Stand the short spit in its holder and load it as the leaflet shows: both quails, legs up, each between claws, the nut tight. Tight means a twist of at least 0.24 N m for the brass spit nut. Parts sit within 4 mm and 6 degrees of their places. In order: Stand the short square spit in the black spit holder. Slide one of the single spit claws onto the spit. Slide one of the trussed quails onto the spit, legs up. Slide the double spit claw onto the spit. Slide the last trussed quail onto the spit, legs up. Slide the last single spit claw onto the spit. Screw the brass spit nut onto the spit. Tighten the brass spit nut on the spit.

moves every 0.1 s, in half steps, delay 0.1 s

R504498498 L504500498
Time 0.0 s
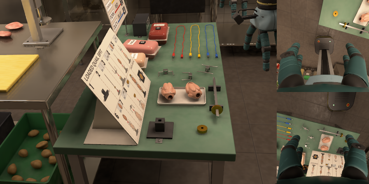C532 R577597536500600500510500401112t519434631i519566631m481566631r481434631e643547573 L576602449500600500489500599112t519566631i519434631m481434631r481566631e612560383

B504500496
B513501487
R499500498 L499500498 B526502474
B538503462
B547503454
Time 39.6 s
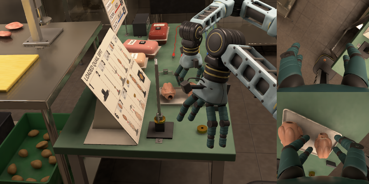C532 R538669529500600500596500529067t519457632i519540631m481540631r481460632e593607582 L528629407473594480456507589112t519566631i519434631m481434631r481566631e579600355

hold
R503508500
hold
hold
Rm500492500r500509500
Rm500485500r500515500
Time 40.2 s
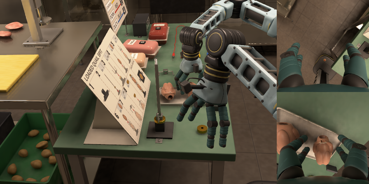C532 R539673529500600500596500529076t519454631i519546631m481545631r481454631e593608582 L528629407473594479456507589112t519566631i519434631m481434631r481566631e579600355

Rr500515500
Rm500488500r500513500
Rm500489500r500512500
Rm500488499r500513499
Rr500513498
hold
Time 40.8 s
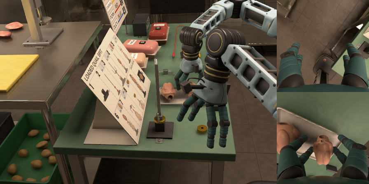C532 R539673529500600500596500529076t519454631i519546631m481533632r481469632e593608582 L528629407473594479456507589112t519566631i519434631m481434631r481566631e579600355

hold
R502470499
R502436496500498503500
R499394486503490516500e511460494
R496370470507478531500e515450493
R490360446513466548500e512436483
R484362426519456559500
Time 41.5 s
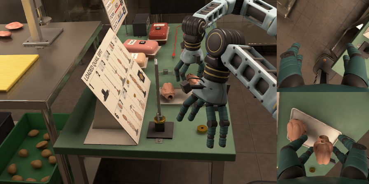C532 R538659527493600501594507534076t519454631i519546631m481533632r481469632e595603582 L528629407473594479456507589112t519566631i519434631m481434631r481566631e579600355

R478368410526452567500
R475372402531452567500
R474376398537454568500
R474378395540456568500
R474378395544458567500e485426417
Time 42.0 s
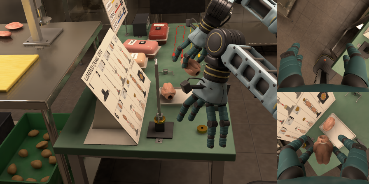C532 R531629508444582510564535568076t519454631i519546631m481533632r481469632e593586570 L528629407473594479456507589112t519566631i519434631m481434631r481566631e579600355

R473378396547462568500e490426411
R474378398551466567500e495428401
R471378397554472567500e498434396
R467380398558476566500
R459384402560482565500
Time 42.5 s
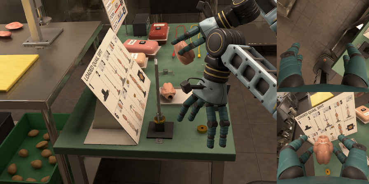C532 R525606488413548514531530590076t519454631i519546631m481533632r481469632e591574555 L528629407473594479456507589112t519566631i519434631m481434631r481566631e579600355

R440406420556486560500
R419432442548492554500
R412468474534496539500
R418492494519498523500
R445504506509498511500
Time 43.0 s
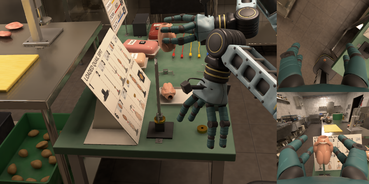C532 R512587472401505516516503599076t519454631i519546631m481533632r481469632e590568535 L528629407473594479456507589112t519566631i519434631m481434631r481566631e579600355

hold
hold
R499500506
hold
hold
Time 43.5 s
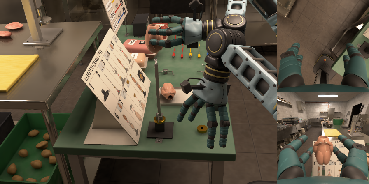C532 R505587473401500515515500599076t519454631i519546631m481533632r481469632e587570533 L528629407473594480456507589112t519566631i519434631m481434631r481566631e579600355

hold
hold
R504498505
hold
R504498505
hold
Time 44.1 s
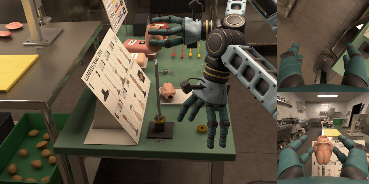C532 R505588473401500515515500599076t519454631i519546631m481533632r481469632e587570534 L528629407473594480456507589112t519566631i519434631m481434631r481566631e579600355

hold
R507508502500500503500
R511516501501500504500
R510528500501500504500
R506532501
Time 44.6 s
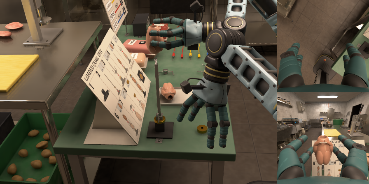C532 R505590473401498515515500599076t519454631i519546631m481533632r481469632e587571533 L528629407473594480456507589112t519566631i519434631m481434631r481566631e579600355

R504538502e491506489
R503538503
R503538503
R504538502
R503540500
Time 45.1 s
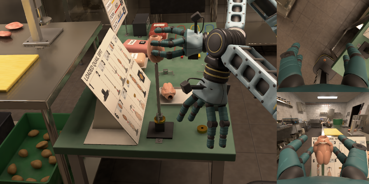C532 R506597473401498515515500599076t519454631i519546631m481533632r481469632e586572532 L528629407473594480456507589112t519566631i519434631m481434631r481566631e579600355

R503542500
R501548502
R503556503
R503578503
R503598500
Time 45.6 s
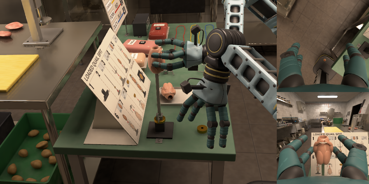C532 R505607473401498515515500599076t519454631i519546631m481533632r481469632e582575530 L528629407473594480456507589112t519566631i519434631m481434631r481566631e579600355

R501616502
R503626500
R503630500e459562456
R503626500
R503602500
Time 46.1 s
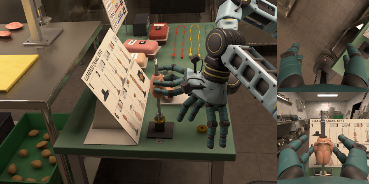C532 R505632473401497515515500599076t519454631i519546631m481533632r481469632e574585524 L528629407473594480456507589112t519566631i519434631m481434631r481566631e579600355

R503578500
R504556502
R504544502
R503528503
hold
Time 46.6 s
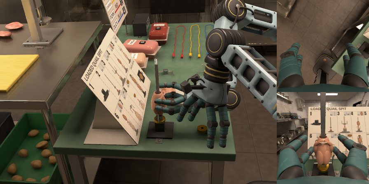C532 R505648473401498515515500599076t519454631i519546631m481533632r481469632e569595518 L528629407473594480456507589112t519566631i519434631m481434631r481566631e579600355

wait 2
Rm500494499r500506499
Rm500501500r500501500
Rt500498500i500502500m500502500r500498500
Rt500495500i500505500m500504500r500496500
Rt500498500i500502500r500496500
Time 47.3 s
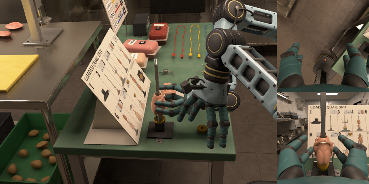C532 R505648473401498515515500599078t519453631i519547631m481535632r481468632e569595518 L528629407473594480456507589112t519566631i519434631m481434631r481566631e579600355

Rt500502500i500498500
Rm500511499r500489499
Rm500510499r500488499
Rr500491499
R507498499t500498500i500503500m500506500r500492500
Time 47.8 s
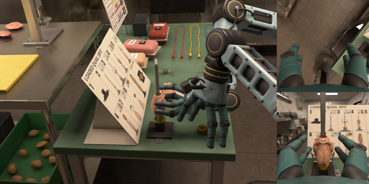C532 R505648473401498515515500599077t519454631i519546631m481545631r481457632e569595518 L528629407473594480456507589112t519566631i519434631m481434631r481566631e579600355

R533496496m500504500r500495500
R563492498499500498500
R588478519497500490500t500499500
R593460551495500478500e537424555
R563442593490502456500e562398622
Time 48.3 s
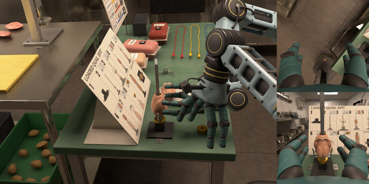C532 R513647473401499515515500599081t519452631i519549631m481549631r481451632e570593518 L528629407473594480456507589112t519566631i519434631m481434631r481566631e579600355

R526428625487504436500e585408691
R498422643482504424500
R484418649480504421500
R478418648478502425500
R480418647476504429500
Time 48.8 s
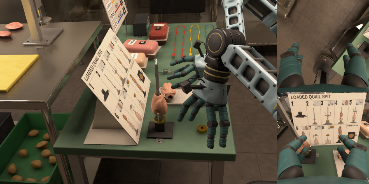C532 R518634500413546515518501598082t519451631i519549631m481549631r481451632e592578561 L528629407473594480456507589112t519566631i519434631m481434631r481566631e579600355

R490432650477504434500
R507454651480506437500
R536494646482508440500
R564532633484510441500e553548560
R585562619486510444500e552552555
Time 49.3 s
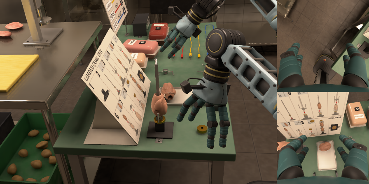C532 R519625530443582508524507597082t519451631i519549631m481549631r481451632e606587580 L528629407473594480456507589112t519566631i519434631m481434631r481566631e579600355

R595578608487512446500e554556551
R601584603490514449500e555562548
R603588602491516454500e558566543
R602588600493516457500
R603590599493516459500
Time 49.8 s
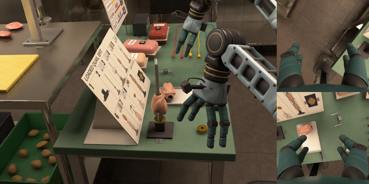C532 R539641553474597502534507594082t519451631i519549631m481549631r481451632e619601591 L528629407473594480456507589112t519566631i519434631m481434631r481566631e579600355

R602588598495516463500
R598584593496516467500
R587574582500514474500
R572562567501512482500
R548540544
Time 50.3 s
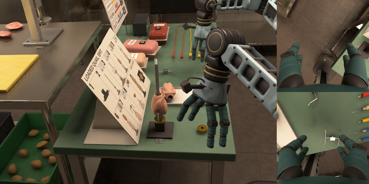C532 R557657570495600498543504590082t519451631i519549631m481549631r481451632e631615595 L528629408473594480456507589112t519566631i519434631m481434631r481566631e579600355

hold
R512508508
hold
R503500500
hold
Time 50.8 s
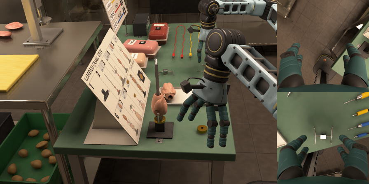C532 R563662576499600499546501589082t519451631i519549631m481549631r481451632e636621596 L528629408473594479456507589112t519566631i519434631m481434631r481566631e579600355

hold
hold
R502498496
hold
hold
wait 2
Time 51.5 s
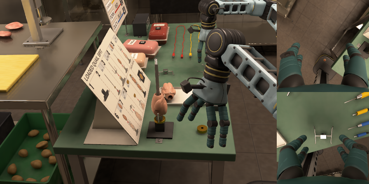C532 R563662575500600499546501589082t519451631i519549631m481549631r481451632e636621596 L528629408473594479456507589112t519566631i519434631m481434631r481566631e579600355

R502516499
R503536497
R505552496
R505556496
R503554497
R503550497
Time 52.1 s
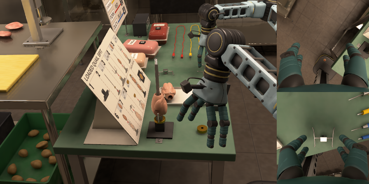C532 R563669575500600499546501589082t519451631i519549631m481549631r481451632e636622596 L528629408473594479456507589112t519566631i519434631m481434631r481566631e579600355

R503540497
R502530499
R503518500
R503508500500502500500
hold
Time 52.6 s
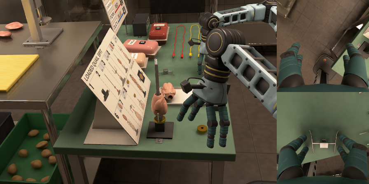C532 R563677575500600499546501589082t519451631i519549631m481549631r481451632e637624595 L528629408473594479456507589112t519566631i519434631m481434631r481566631e579600355

hold
hold
Rt500505500i500495500m500495500r500504500
Rt500511500i500489500m500489500r500511500
hold
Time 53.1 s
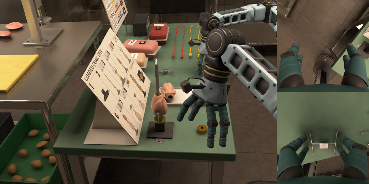C532 R563678575500600499547501588077t519454631i519547631m481547631r481452632e637624595 L528629408473594479456507589112t519566631i519434631m481434631r481566631e579600355

Rt500502500i500496500m500496500r500503500
Rt500505499i500492499m500492499r500508499
Rr500507499
Rt500507499i500491499m500491499r500508499
Rt500506500
Rm500492500
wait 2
R499468496
R496436488501498502500
R485404463503494507500
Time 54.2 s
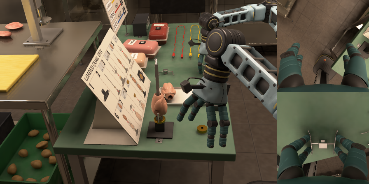C532 R563675575500600499547501588063t519461631i519540631m481540631r481460631e637623595 L528629408473594479456507589112t519566631i519434631m481434631r481566631e579600355

R476390432503490513500
R462392399505486522500
R455400380506484526500
R449408367505482532500
R448412362506484536500
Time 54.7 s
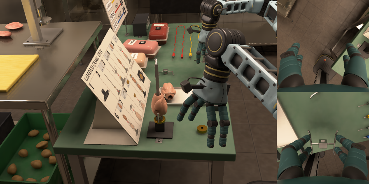C532 R557656561489599502541502591063t519461631i519540631m481540631r481460631e630615595 L528629408473594479456507589112t519566631i519434631m481434631r481566631e579600355

R448414362507484541500
R449416361510486544500
R449416361509486546500
R448416359512486550500
R448416362513486554500
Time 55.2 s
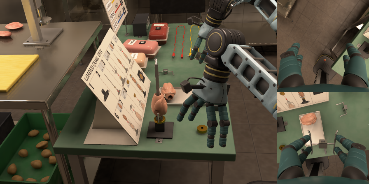C532 R546638533462592507530505595063t519461631i519540631m481540631r481460631e614597588 L528629408473594479456507589112t519566631i519434631m481434631r481566631e579600355

R448416362514488558500e434410412
R449416361513490561500e440412400
R448416359514490566500e444414386
R448418359515492570500e449424374
R447418361518492573500e453432363
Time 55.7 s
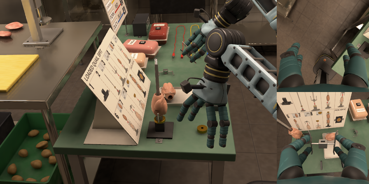C532 R533619503426566513520504598063t519461631i519540631m481540631r481460631e598576565 L528629407473594479456507589112t519566631i519434631m481434631r481566631e579600355

R443420363518494576500e460444352
R437424368517494579500
R422442388516494577500
R408462415514496571500
R404486454511496552500
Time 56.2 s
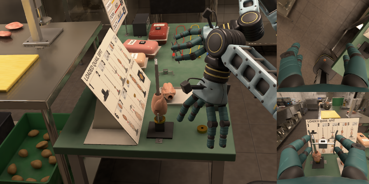C532 R520604479404524516517501599063t519461631i519540631m481540631r481460631e592568540 L528629407473594479456507589112t519566631i519434631m481434631r481566631e579600355

R415502484
R444506501503496516500
R471504505501498507500
hold
hold
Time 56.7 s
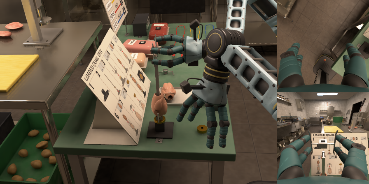C532 R505603473401500515515500599063t519461631i519540631m481540631r481460631e585572529 L528629407473594479456507589112t519566631i519434631m481434631r481566631e579600355

hold
R503498503
hold
R504500502
R507508502500498500500
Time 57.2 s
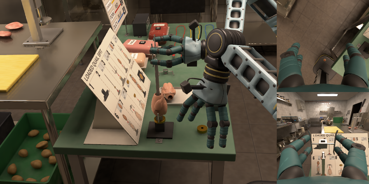C532 R504603473401500515515500599063t519461631i519540631m481540631r481460631e585572529 L528629407473594480456507589112t519566631i519434631m481434631r481566631e579600355

R510518502
R508528504502498499500
R507538502
R504544502
R503548500
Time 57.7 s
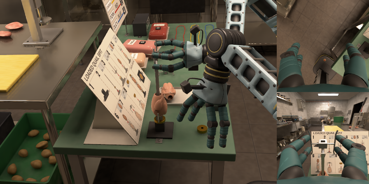C532 R505609473401500514514499599063t519461631i519540631m481540631r481460631e583573529 L528629407473594480456507589112t519566631i519434631m481434631r481566631e579600355

R503546503e486514483
R503548503
R503552503
R503562500
R503580500
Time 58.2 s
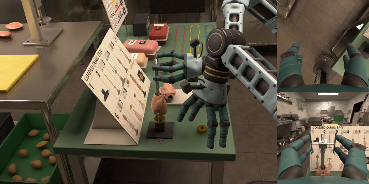C532 R505620473401500514514499599063t519461631i519540631m481540631r481460631e580577525 L528629407473594480456507589112t519566631i519434631m481434631r481566631e579600355

R501594502
R501592502
R503578503
R504560502
R504546502
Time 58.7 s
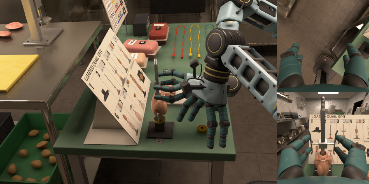C532 R505636473401500514514499599063t519461631i519540631m481540631r481460631e575584521 L528629407473594480456507589112t519566631i519434631m481434631r481566631e579600355

R501530502
hold
hold
hold
hold
hold
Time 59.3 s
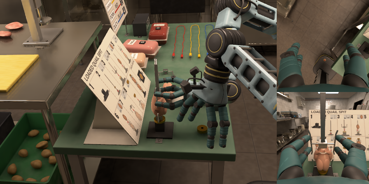C532 R505641473401500514514499599063t519461631i519540631m481540631r481460631e573588519 L528629407473594480456507589112t519566631i519434631m481434631r481566631e579600355

R503500503
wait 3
Rt500504500i500494500m500494500r500505500
Rt500501500i500498500m500498500r500502500
Rt500499500i500501500m500501500r500499500
Rt500497500i500503500m500503500r500497500
Rt500495500i500505500m500505500r500495500
Rt500491500i500509500m500509500r500491500
Rt500493500i500506500m500507500r500493500
Rt500496500m500504500r500496500
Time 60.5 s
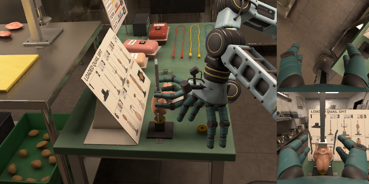C532 R505641473401500514514499599078t519453631i519547631m481547631r481453631e573588519 L528629407473594480456507589112t519566631i519434631m481434631r481566631e579600355

hold
hold
R534496498
R567488497502500499500
R593466510511500488500
R595442529523498474500
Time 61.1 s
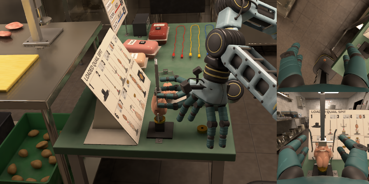C532 R509641473401501514514499599082t519451631i519549631m481549631r481451631e573587519 L528629407473594480456507589112t519566631i519434631m481434631r481566631e579600355

R570422552540496455500
R538410567555490438500
R509404575562482427500
R496408578562474421500
R489426586560464421500
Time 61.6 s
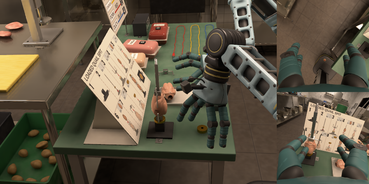C532 R521625484407533514501463593082t519451631i519549631m481549631r481451631e591570544 L528629407473594480456507589112t519566631i519434631m481434631r481566631e579600355

R487454593555456422500
R485500589551450423500
R484542582548444423500
R485576571544438424500
R486590563538434426500
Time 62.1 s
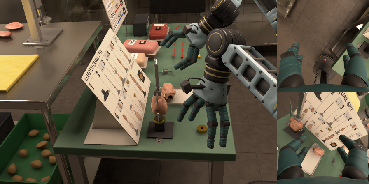C532 R519622500430571509453445569082t519451631i519549631m481549631r481451631e596573560 L528629407473594480456507589112t519566631i519434631m481434631r481566631e579600355

R488596558531430426500
R488598556523426427500
R488598556516426431500
R489596553510428436500
R489590550503438446500e452560488
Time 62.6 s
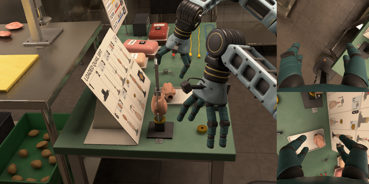C532 R516644513477597502404477517082t519451631i519549631m481549631r481451631e584589564 L528629407473594480456507589112t519566631i519434631m481434631r481566631e579600355

R491582543500450459500
R497556531498470476500
hold
R502508506
hold
